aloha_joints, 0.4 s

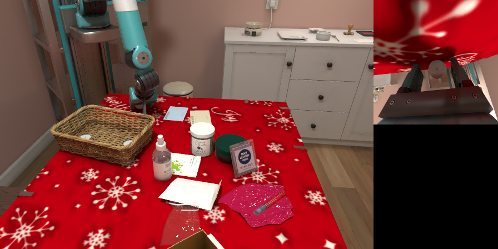R joints 5 69 97 -11 54 -160, 561 -92 26, -63 17 -76, -29 -96 3, 62. Torso joints 718. Camera 1448 -553 512, -68 53 -51, 62 79 0
[0.084, 1.201, 1.692, -0.195, 0.945, -2.799, 0.66, 0.718]

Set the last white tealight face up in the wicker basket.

[0.087, 1.214, 1.675, -0.206, 0.964, -2.841, 0.66, 0.718]
